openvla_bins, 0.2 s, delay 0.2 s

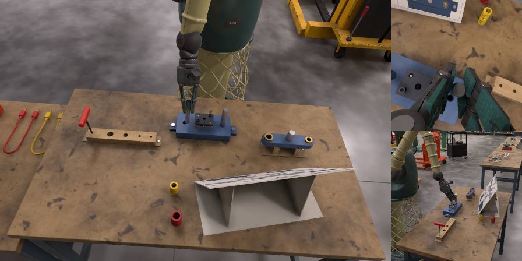R -28 -87 984, -2 94 35, -100 1 -8, 15. Camera 1744, 6 -61 -79

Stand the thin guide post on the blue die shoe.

125 131 137 128 128 128 0
